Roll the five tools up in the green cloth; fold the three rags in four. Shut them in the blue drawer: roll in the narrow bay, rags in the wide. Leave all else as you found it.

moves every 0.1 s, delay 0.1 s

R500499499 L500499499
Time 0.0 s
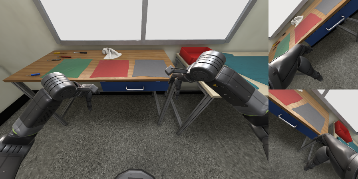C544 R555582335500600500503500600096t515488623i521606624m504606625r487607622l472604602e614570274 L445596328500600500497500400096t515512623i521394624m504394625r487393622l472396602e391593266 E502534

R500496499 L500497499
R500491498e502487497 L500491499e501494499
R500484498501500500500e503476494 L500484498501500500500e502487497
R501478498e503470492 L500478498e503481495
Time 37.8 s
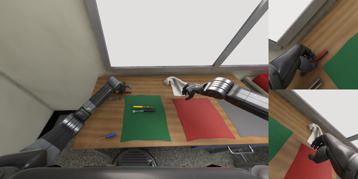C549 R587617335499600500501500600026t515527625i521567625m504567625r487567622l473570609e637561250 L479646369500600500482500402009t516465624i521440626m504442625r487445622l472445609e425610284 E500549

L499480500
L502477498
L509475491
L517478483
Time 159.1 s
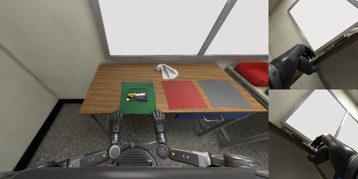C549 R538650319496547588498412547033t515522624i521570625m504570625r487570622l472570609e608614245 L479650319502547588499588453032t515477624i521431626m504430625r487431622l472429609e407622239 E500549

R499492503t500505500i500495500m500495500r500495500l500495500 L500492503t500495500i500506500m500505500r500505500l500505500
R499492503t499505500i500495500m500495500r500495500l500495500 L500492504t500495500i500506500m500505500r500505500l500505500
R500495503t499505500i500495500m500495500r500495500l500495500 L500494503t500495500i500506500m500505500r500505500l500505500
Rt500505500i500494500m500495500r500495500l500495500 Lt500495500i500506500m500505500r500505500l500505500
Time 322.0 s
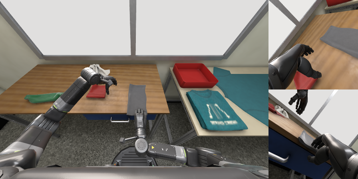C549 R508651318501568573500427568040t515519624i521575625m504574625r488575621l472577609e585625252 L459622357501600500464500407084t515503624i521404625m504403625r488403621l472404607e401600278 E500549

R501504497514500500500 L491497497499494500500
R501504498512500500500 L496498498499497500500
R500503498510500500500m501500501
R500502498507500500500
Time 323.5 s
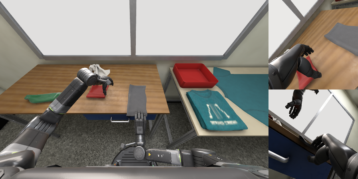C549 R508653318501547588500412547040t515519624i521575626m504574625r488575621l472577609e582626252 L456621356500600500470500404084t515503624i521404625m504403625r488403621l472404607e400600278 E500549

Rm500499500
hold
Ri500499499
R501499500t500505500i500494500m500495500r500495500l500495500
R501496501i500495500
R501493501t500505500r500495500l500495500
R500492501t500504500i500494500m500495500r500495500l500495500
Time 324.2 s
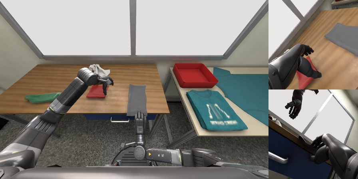C549 R508652318501547588500412547033t515523624i521571626m504571625r488571621l472572609e582626252 L456621356500600500470500404084t515503624i521404625m504403625r488403621l472404607e400600277 E500549

R500491501t500504500i500494500m500495500r500495500l500495500
R500490501t500504500i500494500m500495500r500495500l501495500
R501491501t500504500i500494500m500495500r500495500l501495500
R500491502500499501500t500504500i500494500m500495500r500495500l500495500
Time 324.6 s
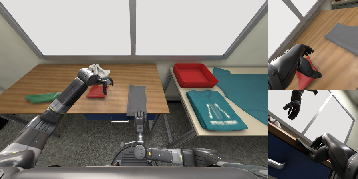C549 R508648318501547588500412547021t515528624i521564626m504564625r488564621l473566609e583626252 L456621356500600500470500404084t515503624i521404625m504403625r488403621l472404607e400600277 E500549

R500493501t500504500i500494500m500495500r500495500l500495500
Rt500505500i500494500m500495500r500495500l500495500
R501498500t500505500i500494500m500495500r500495500l500495500
Rt500505500i500494500m500495500r500495500l500495500
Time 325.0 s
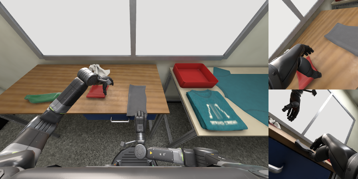C549 R508646319500547588500412547010t515533625i521557626m504559625r488558622l472560609e584626252 L456621356500600500470500404084t515503624i521404625m504403625r488403621l472404607e400600277 E500549

Rt500505500i500493499m500495500r500495500l500495500
Rt500505500i500493499m500495500r500495500l500495500
Rt500505500i500494499m500495500r500495500l500495500
Rt500507499m500494499r500495500l500495500
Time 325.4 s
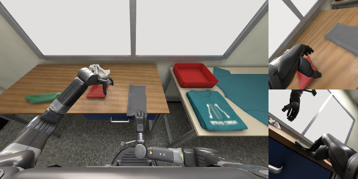C549 R508646319500547588500412547001t515536625i521552626m504553626r488551622l472553609e584626252 L456621356500600500470500404084t515503624i521404625m504403625r488403621l472404607e400600277 E500549

Rt500503499m500494499r500495500
Rt500513496i499494498m500497498r500497500
Rt501521493i499490496m501495497
Rt502529489i498486494m501494496
hold
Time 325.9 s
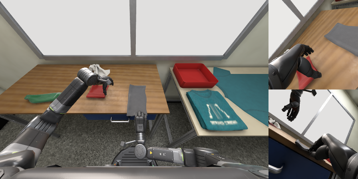C549 R508646319500547588500412547000t515536626i521551626m504552626r488547622l472549609e584626252 L456621356500600500470500404084t515503624i521404625m504403625r488403621l472404607e400600277 E500549

hold
hold
hold
R500496500499501500500
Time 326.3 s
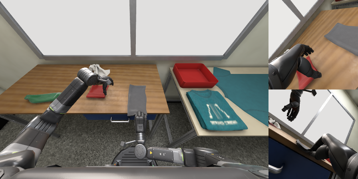C549 R508646319500547588500412547000t513536625i517552626m504551626r488547622l472549609e584626252 L456621356500600500470500404084t515503624i521404625m504403625r488403621l472404607e400600277 E500549

R500492500498501500500
R501487501496500500500
R501484503495500500500e506496506
R501481508493500500500
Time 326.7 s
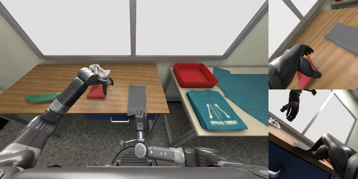C549 R508642319500551586500414551000t513536625i517552626m504551626r488547622l472549609e585625252 L456621356500600500470500404084t515503624i521404625m504403625r488403621l472404607e400600277 E500549

R501479512490500500500
R502478514488500500500
R501477516488500500500
R501478517489500500500
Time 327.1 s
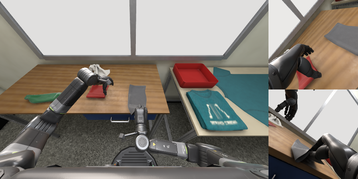C549 R508634324501563577500423563000t513536625i517551626m504551626r488547622l472549609e586624256 L456621356500600500470500404084t515503624i521404625m504403625r488403621l472404607e400600277 E500549

R501479517489500500500
R501482518488500500500
R501483520488500500500e493493522
R502484522488500500500e492491525
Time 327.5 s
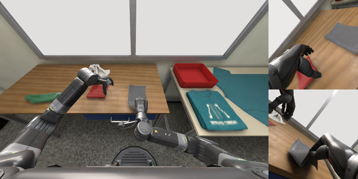C549 R508627332501576565500435576000t513536625i517551626m504551626r488547622l472549609e585622262 L456621356500600500470500404084t515503624i521404625m504403625r488403621l472404607e400600277 E500549

R502485523487500500500
R502487524486500500500
R501489525486500500500
R501492524487500500500
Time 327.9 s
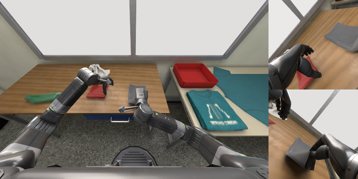C549 R509621341501587549500451587000t513537625i517551626m504551625r488547622l472549609e581618272 L456621356500600500470500404084t515503624i521404625m504403625r488403621l472404607e400600277 E500549

R502494525486500500500
R502497526486500500500e489486523
R502498526486500501500e489485522
R502501526486500501500e488485520
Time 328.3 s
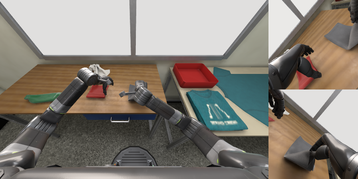C549 R509620352501596530500470596000t513537625i517551626m504551625r488547622l472549609e576613281 L456621356500600500470500404084t515503624i521404625m504403625r488403621l472404607e400600277 E500549

R502503524486500500500e487486519
R502506524487500500500e487486518
R501507524487500500500
R502508523487500500500
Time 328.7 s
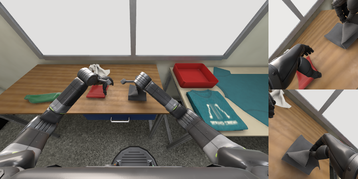C549 R510623363501600506500494600000t513537625i517551626m504551625r488547622l472549609e569605292 L456621356500600499470500404084t515503624i521404625m504403625r488403621l472404607e400600277 E500549

R502510522487500500500
R502512522488501501500
R502513521490501501500
R501514519491500500500
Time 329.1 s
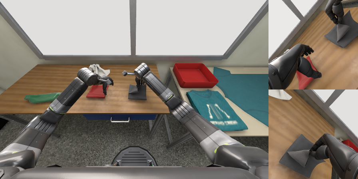C549 R510628371500599489501511599000t513537625i517552626m504551625r488547622l472549609e564600296 L456621356500600500470500404084t515503624i521404625m504403625r488403621l472404607e400600277 E500549

R501516517492500500500
R502517516493500500500
R502518515493500500500
R501516512494500500500e485481510
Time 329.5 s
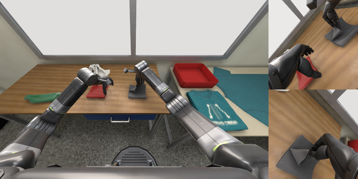C549 R510636378500597477500523597000t513537625i517552626m504551625r488547622l472549609e557594301 L456621356500600500470500404084t515503624i521404625m504403625r488403621l472404607e400600277 E500549

R501513510496500500500e489480510
R502509508497500500500e490482508
R502506505498500500500e490486506
R502503502e494493503
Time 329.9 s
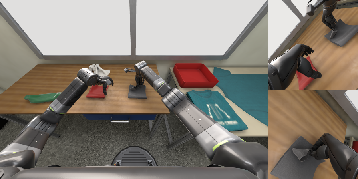C549 R510641382501595469500531595000t513537625i517552626m504551625r488547622l472549609e551586305 L456622355500600499470500404084t515503624i521404625m504403625r488403621l472404607e400600277 E500549

hold
hold
L501499499
hold
